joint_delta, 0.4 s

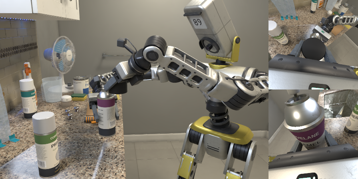R joints 60 72 -58 100 -52 44 -52, 515 -232 135, 47 78 -41, 85 -52 0, 66. L joints 93 -8 -51 47 -85 78 -36, 522 -177 271, 0 -78 -63, -100 1 0, 64. Torso joints 399. Camera 1041 359 464, -73 -63 -27, -66 76 0

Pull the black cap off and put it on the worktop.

R466522499496510454481490 L407538449543434392538490 T498
